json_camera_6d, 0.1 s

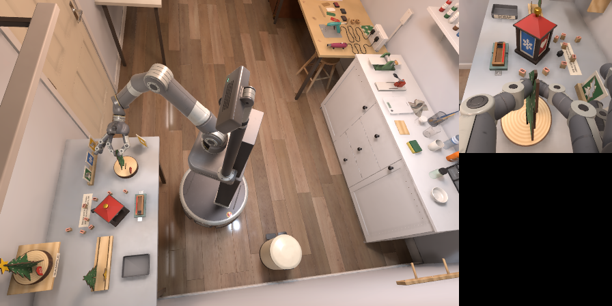R -625 -2 1339, -11 99 9, -98 -10 -17, 0, tips 0 -15 175, 30 95 176, 0 6 177, -30 95 176. Base. Camera 1477, 12 -44 -89
{"arm": {"position": [-0.625, -0.002, 1.339], "rotation": [0.155, 0.102, -0.983, -0.982, -0.096, -0.165], "gripper": 0.000, "thumb": [0.000, -0.015, 0.175], "index": [0.030, 0.095, 0.176], "middle": [0.000, 0.006, 0.177], "ring": [-0.030, 0.095, 0.176]}, "base": [0.000, 0.000, 0.000]}

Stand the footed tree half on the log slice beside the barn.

{"arm": {"position": [-0.626, 0.008, 1.359], "rotation": [0.139, 0.098, -0.985, -0.979, -0.138, -0.151], "gripper": 0.000, "thumb": [0.000, 0.004, 0.167], "index": [0.030, 0.096, 0.176], "middle": [0.000, -0.019, 0.163], "ring": [-0.030, 0.094, 0.176]}, "base": [0.000, 0.000, 0.000]}
